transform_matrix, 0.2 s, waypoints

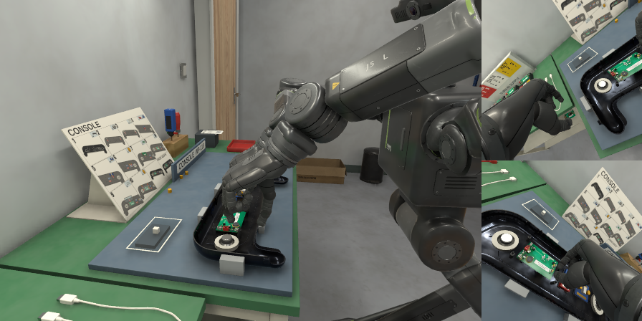R 469 54 95, 3 -1 -100, 100 6 3, 0, tips 15 36 124, 16 56 125, 6 44 73, -10 40 65, -22 39 58. L 420 311 166, 0 0 -100, -100 0 0, 25, tips 15 -19 125, 15 -74 126, 7 -44 74, -10 -40 66, -21 -39 60. Base. Camera 354 758 428, 16 -93 -32, -98 -17 1
right matrix: -0.059 0.998 0.026 0.469 0.998 0.059 -0.007 0.054 -0.009 0.025 -1.000 0.095; gripper: 0.000; thumb: 0.015 0.036 0.124; index: 0.016 0.056 0.125; middle: 0.006 0.044 0.073; ring: -0.010 0.040 0.065; little: -0.022 0.039 0.058
left matrix: -0.004 -1.000 0.003 0.420 -1.000 0.004 -0.003 0.311 0.003 -0.003 -1.000 0.166; gripper: 0.025; thumb: 0.015 -0.019 0.125; index: 0.015 -0.074 0.126; middle: 0.007 -0.044 0.074; ring: -0.010 -0.040 0.066; little: -0.021 -0.039 0.060
base: 0.000 0.000 0.000

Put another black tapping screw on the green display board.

right matrix: -0.066 0.997 0.027 0.469 0.998 0.066 -0.003 0.107 -0.004 0.026 -1.000 0.088; thumb: 0.016 0.037 0.124; index: 0.016 0.055 0.125; middle: 0.006 0.044 0.072; little: -0.021 0.039 0.059
left matrix: -0.005 -1.000 0.003 0.420 -1.000 0.005 -0.002 0.311 0.002 -0.003 -1.000 0.166; thumb: 0.015 -0.020 0.125; index: 0.015 -0.075 0.126; middle: 0.007 -0.043 0.074; ring: -0.010 -0.040 0.065
